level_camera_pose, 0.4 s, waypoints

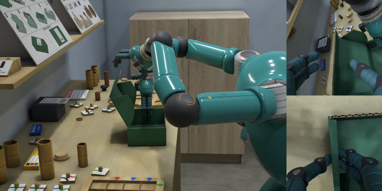R -1 594 1688, 0 100 -8, -4 -8 -100, 4, tips 0 -11 145, 12 10 146, -12 10 146. L -71 373 1559, -51 53 68, 71 71 -1, 57, tips 0 38 146, 12 -36 147, -12 -36 147. Base. Camera 635, -1 29 96, 100 3 0
R500648672500600492496492400004t500500500i500500500m500500500 L482593640449553568571571499057t500500500i500500500m500500500 B500500500

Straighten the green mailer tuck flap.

R500648672500600492496492400005t500498500i500502500m500502500 L482593640449553568571571499096t500522500i500475500m500476500
